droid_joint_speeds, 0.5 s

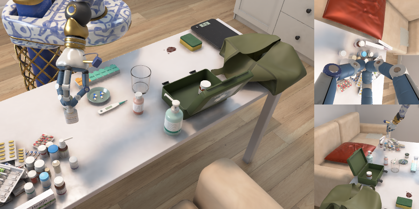R joints 37 34 -46 119 129 13 -47, 171 -559 247, 3 -70 -71, -85 -40 35, 4, tips 0 -11 146, 6 3 143, -11 7 146. Torso joints 517. Camera 473 -1202 926, -6 71 -70, 99 14 6

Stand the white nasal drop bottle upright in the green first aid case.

[-0.68, -0.14, -0.30, 0.37, 0.26, 0.19, -0.39, 1.00, 0.000, 0.000, 0.000, 0.000, 0.000, 0.000, 0.000, 0.000, 0.000, 0.000]
